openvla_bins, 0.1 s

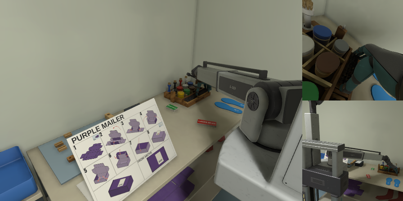R 387 -67 1488, 0 86 52, 74 -35 58, 93, tips 16 -15 119, 21 107 118, 4 106 122, -12 101 120, -28 99 100. Base. Camera 675, -2 -89 -46

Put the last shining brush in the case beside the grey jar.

128 128 128 128 128 128 255 129 122 127 128 138 125 128 131 127 128 128 128 128 128 128 128 128 128
